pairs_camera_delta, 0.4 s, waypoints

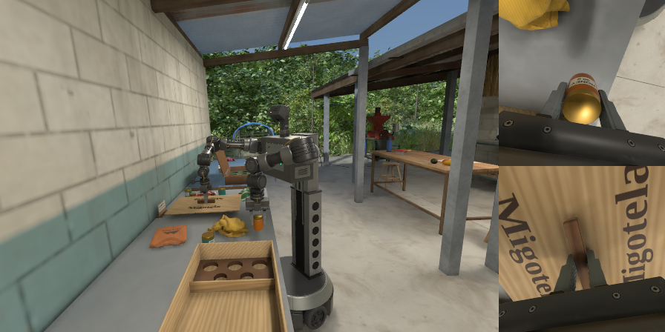R -295 240 1612, 5 98 19, 0 -19 98, 18. L 43 274 1141, 5 98 20, 100 -4 -2, 47. Base. Camera 602, -5 -98 -19

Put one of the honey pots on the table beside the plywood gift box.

R: position x=-2 y=-37 z=-10 rotation rx=+0.0 ry=+0.0 rz=+0.1 grip=-18 | L: position x=+1 y=+36 z=-77 rotation rx=-0.3 ry=-0.1 rz=+0.2 grip=-10 | base forward=+0 left=+0 turn_left=+0.0
